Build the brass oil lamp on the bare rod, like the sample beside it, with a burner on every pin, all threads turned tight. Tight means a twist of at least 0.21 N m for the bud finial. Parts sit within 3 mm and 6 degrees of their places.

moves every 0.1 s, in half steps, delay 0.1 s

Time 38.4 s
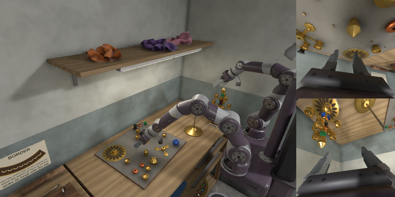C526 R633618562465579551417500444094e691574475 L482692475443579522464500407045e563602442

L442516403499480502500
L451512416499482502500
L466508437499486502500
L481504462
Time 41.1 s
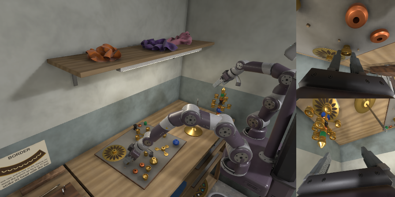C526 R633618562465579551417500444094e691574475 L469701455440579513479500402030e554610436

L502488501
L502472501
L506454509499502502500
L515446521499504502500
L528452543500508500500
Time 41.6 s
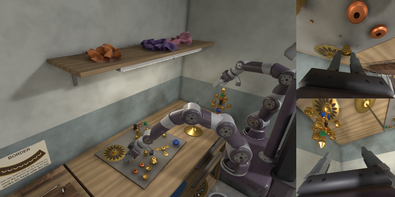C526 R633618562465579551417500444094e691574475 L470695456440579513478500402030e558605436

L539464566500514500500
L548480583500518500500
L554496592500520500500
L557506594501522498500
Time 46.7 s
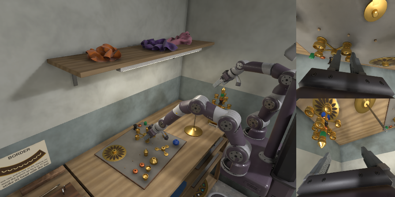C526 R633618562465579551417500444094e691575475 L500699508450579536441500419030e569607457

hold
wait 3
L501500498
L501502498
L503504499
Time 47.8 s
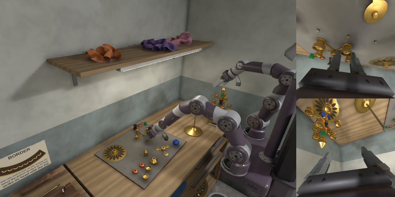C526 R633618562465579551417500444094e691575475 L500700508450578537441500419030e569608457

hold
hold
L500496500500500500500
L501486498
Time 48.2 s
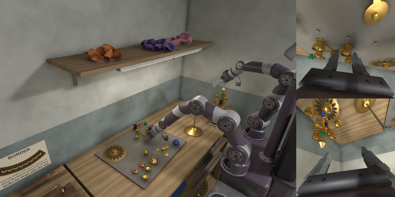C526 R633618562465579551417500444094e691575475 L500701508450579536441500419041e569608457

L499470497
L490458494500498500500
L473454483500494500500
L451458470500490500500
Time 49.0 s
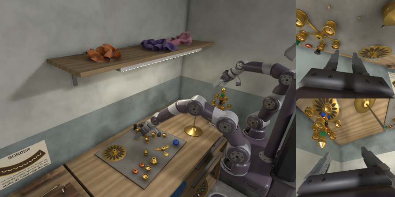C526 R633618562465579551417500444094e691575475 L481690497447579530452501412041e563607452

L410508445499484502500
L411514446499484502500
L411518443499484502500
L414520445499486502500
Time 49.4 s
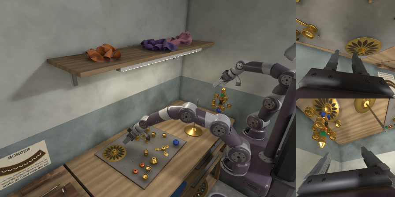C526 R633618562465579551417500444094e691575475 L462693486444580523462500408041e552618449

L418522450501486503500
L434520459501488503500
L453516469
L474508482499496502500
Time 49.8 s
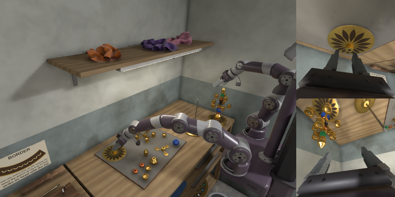C526 R633618562465579551417500444094e691575475 L447697477442579519469500405041e544631446

L490502494
hold
hold
hold
L501510503
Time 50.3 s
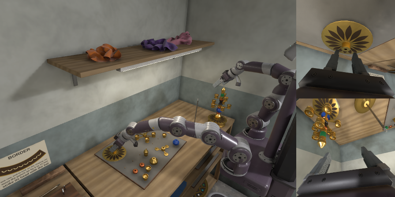C526 R633618562465579551417500444094e691575475 L446698477442579518470500405041e543633446

L500522504
L501528503
L502522501
L503510499
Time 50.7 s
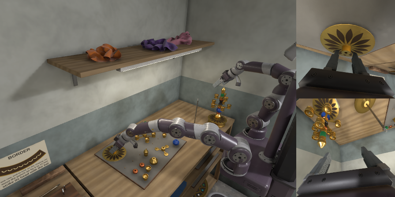C526 R633618562465579551417500444094e691575475 L446702477442579518470500405041e542637446

hold
hold
L503498499500500500460
hold
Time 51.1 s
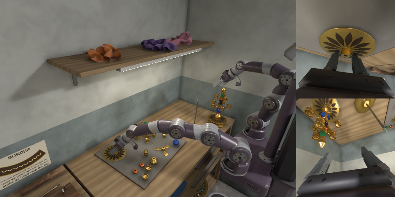C526 R633618562465579551417500444094e691575475 L446703477442579518470500405040e542638446

hold
hold
L501494498
L501478498
L503456499
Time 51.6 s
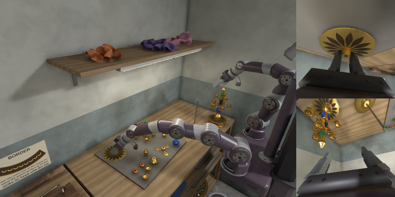C526 R633618562465579551417500444094e691575475 L446703477442579518470500405027e542637446

L511434505502500501500
L526426511502502501500
L549422523502506501500
L571422534500510500500
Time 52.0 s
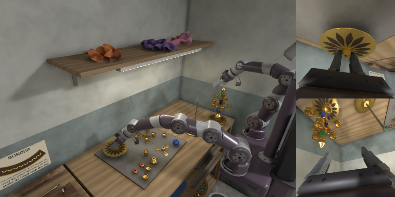C526 R633618562466579551417500444094e691575475 L450690479442579520468500405027e547625446

L585424541500512500500
L592428542500512500500
L592432542500512500500
L592432545500514500500
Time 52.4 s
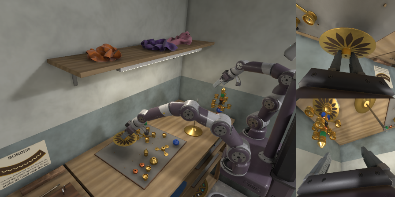C526 R633618562466579551417500444094e691575475 L468676488444579524460500408027e560606447

L592434545500516500500
L595436544500516500500
L597438545500516500500
L598440546500516500500
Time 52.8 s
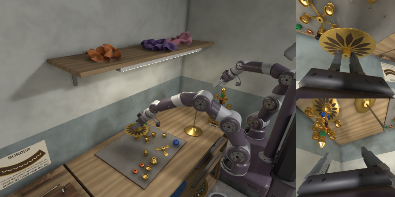C526 R633618562466579551417500444094e691575475 L487664497447579530451500413027e574593447

L598440546500518500500
L598440546500520500500
L597442548501520498500
L598446546501520498500
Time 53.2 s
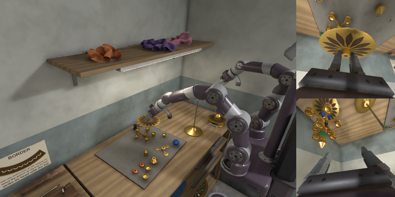C526 R633618562466579551417500444094e691575475 L507653506451579537440500420027e587585445

L600446547502522501500
L600446547502524501500
L602448548500524500500
L603450547500524500500
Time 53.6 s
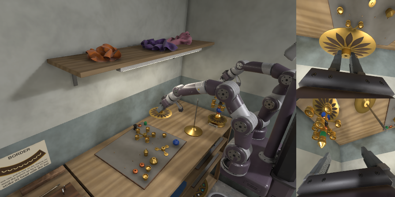C526 R633618562465579551417500444094e691575475 L527644516458579544428500431027e598580442

L604452548500526500500
L603454549502526501500
L605456550503526499500
L606460549501528498500
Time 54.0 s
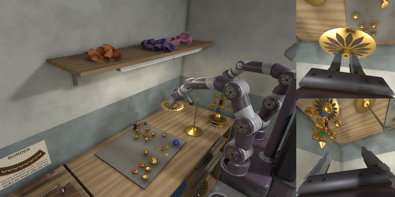C526 R633618562465579551417500444094e691575475 L548635525466579551417500444027e605578440

L608462550500530500500
L608466550502530501500
L610472551503528499500
L610478551501528498500
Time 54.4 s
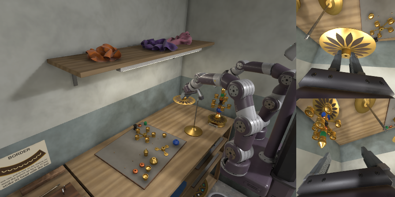C526 R633618562465579551417500444094e691575475 L570629536477579557408500462027e609577440

L608486550500528500500
L601494546502526501500
L580500535503520499500
L555504522501514498500
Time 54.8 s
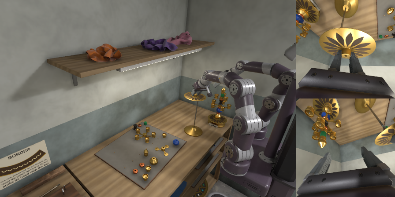C526 R633618562465579551417500444094e691575475 L590629545486579560402500478027e612577443

L527502510501508498500
L511498502
hold
hold
hold
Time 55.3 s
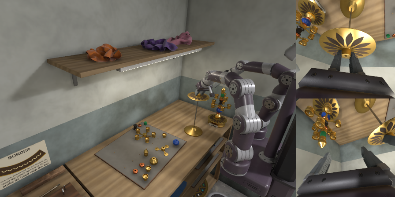C526 R633618562465579551417500444094e691575475 L593630546489579560402500481027e612578444

hold
L499496497
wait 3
L485494491502496501500
L464494485502492501500
L441492478500486500500
L422492473500482500500
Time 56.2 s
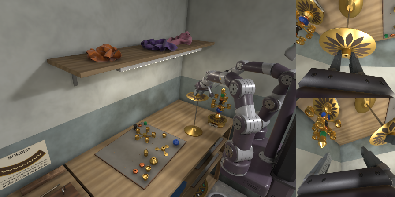C526 R633618562465579551417500444094e691575475 L589629545487579560402500478027e611577443

L415492471500478500500
L419494471500480500500
L436496477500484500500
L457496483501488503500
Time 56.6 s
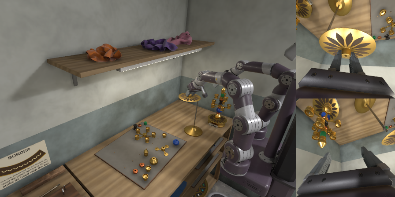C526 R633618562465579551417500444094e691575475 L572629540479579557406501465027e608577443

L480496490
hold
hold
L517496503500504500500
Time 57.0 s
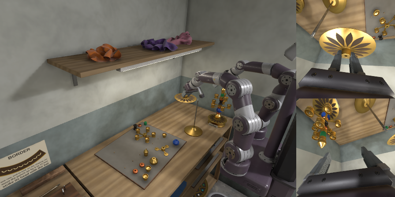C526 R633618562465579551417500444094e691575475 L568629538476579557408500461027e608577442

L535496508501508498500
L559498515500514500500
L579498520500520500500
L587498523500522500500
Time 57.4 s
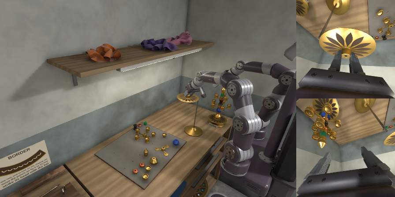C526 R633618562465579551417500444094e691575475 L576630541480579558405500468027e610577443

L582498522503520499500
L565498516503516499500
L544498508500510500500
L522496502500506500500
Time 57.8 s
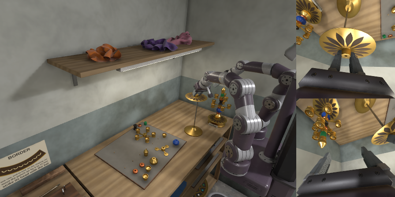C526 R633618562465579551417500444094e691575475 L592630545488579560402500480027e612577444

L507496500
hold
hold
hold
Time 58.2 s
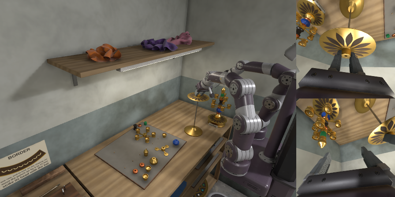C526 R633618562465579551417500444094e691575475 L593630546489579560402500482027e612578444

L501498498
L501504498
L501506498
L501506498
L501504498
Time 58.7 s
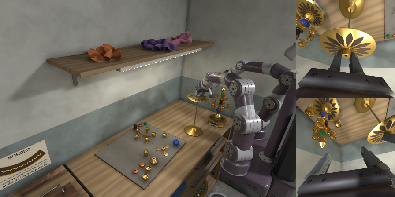C526 R633618562465579551417500444094e691575475 L593632546489579560402500482027e612578444

L499506497
L500506496
L500512496
L500516496
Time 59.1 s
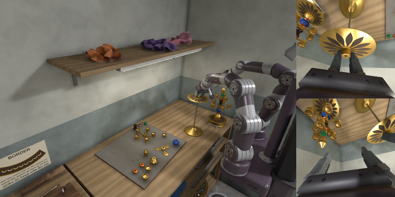C526 R633618562465579551417500444094e691575475 L593632546488578562402500482027e612578444

L499496497498500499500
hold
hold
hold
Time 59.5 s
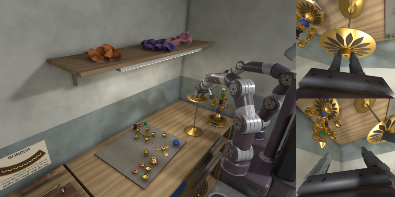C526 R633618562465579551417500444094e691575475 L593632546489579561402500482027e612578444

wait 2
L501498498500500500500
L499500497
L499502497
L498502496
L499504494
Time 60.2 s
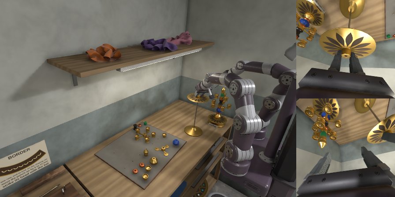C526 R633618562465579551417500444094e691575475 L593632546489578561402500482027e612578444

hold
L501504494
L503504495
L505504496
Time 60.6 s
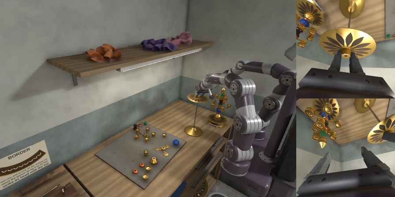C526 R633618562465579551417500444094e691575475 L593633546489578561402500481027e612578443

L504500500
L502494504500500500500
hold
L500494504
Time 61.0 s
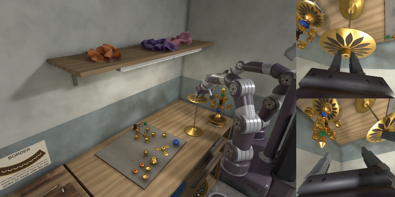C526 R633618562465579551417500444094e691575475 L594634546489579560402500481027e612578445

L498494503
L496494502
L494494501
hold
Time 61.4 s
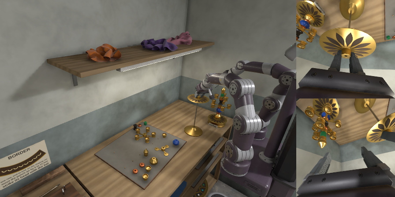C526 R633618562465579551417500444094e691575475 L593634546489579560402500482027e612578445

L494494499
hold
hold
hold
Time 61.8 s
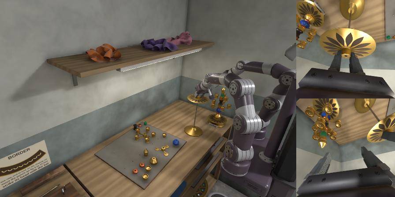C526 R633618562465579551417500444094e691575475 L593634546489579560402501482027e612578445

L497496498
L499498497
L501500498501500503500
L501504498
L501506498
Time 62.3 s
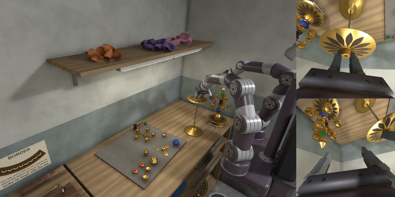C526 R633618562465579551417500444094e691575475 L593635546488579560402500481027e612578444

L499506497
L499506497
L499506497
L499506497
